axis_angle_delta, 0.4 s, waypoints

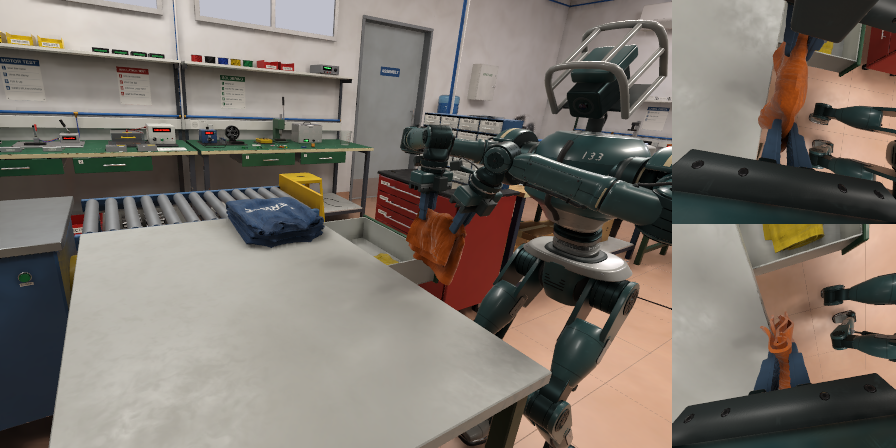R 450 -152 983, 0 -1 -100, -100 0 0, 13. L 448 -41 983, -1 -42 -91, -100 1 0, 9. Base. Camera 1151 562 1274, -48 -82 -33, -87 48 6

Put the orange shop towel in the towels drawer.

right position: 0.1 0.0 0.0; rotation: 0.16 -0.16 0.97 0.2; gripper: 0.7
left position: 0.1 0.0 0.0; rotation: 0.56 0.30 0.77 0.3; gripper: 0.6
base: -4.9 -0.4 1.5
